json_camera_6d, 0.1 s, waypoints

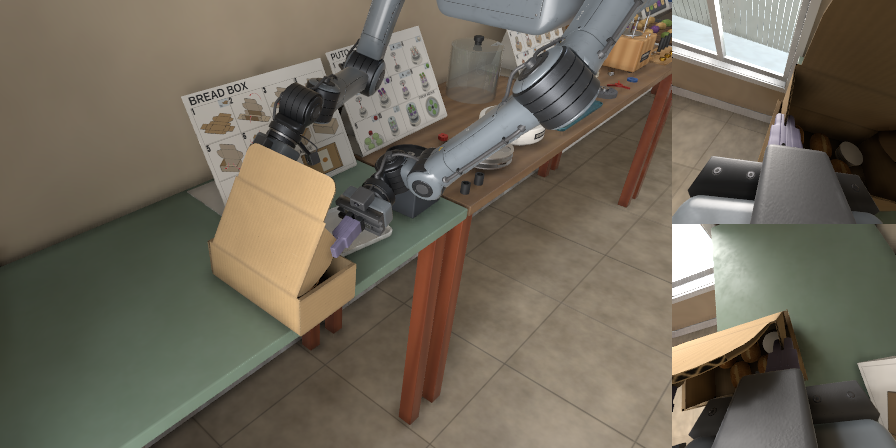R -172 -56 1100, -49 87 0, -66 -37 65, 2. L -3 41 995, -58 69 -44, -80 -39 45, 2. Camera 1520, 1 -83 -56
{"right": {"position": [-0.172, -0.056, 1.100], "rotation": [-0.567, -0.322, -0.759, -0.660, -0.375, 0.652], "gripper": 0.002}, "left": {"position": [-0.003, 0.041, 0.995], "rotation": [-0.140, -0.612, -0.779, -0.802, -0.391, 0.451], "gripper": 0.002}}

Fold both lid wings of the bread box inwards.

{"right": {"position": [-0.171, -0.056, 1.100], "rotation": [-0.566, -0.309, -0.764, -0.664, -0.378, 0.645], "gripper": 0.028}, "left": {"position": [-0.004, 0.041, 0.996], "rotation": [-0.141, -0.604, -0.785, -0.806, -0.390, 0.445], "gripper": 0.000}}
